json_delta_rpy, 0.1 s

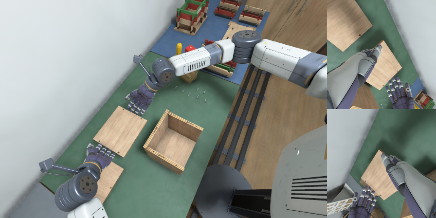R 664 10 228, 20 96 -19, 36 -25 -90, 29, tips 55 104 74, 27 143 97, 5 153 103, -18 145 98, -40 123 85. L 663 125 228, 19 -96 -18, -36 -24 90, 28, tips 55 -104 75, 26 -141 100, 4 -153 102, -18 -144 98, -40 -123 85. Base. Camera 376 175 773, 26 -40 -88, -87 -49 -3

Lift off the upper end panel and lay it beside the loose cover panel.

{"right": {"position": {"x": 5.3, "y": 1.4, "z": -21.3}, "grip": 0.15}, "left": {"position": {"x": 5.4, "y": 1.8, "z": -21.2}, "grip": 0.25}}
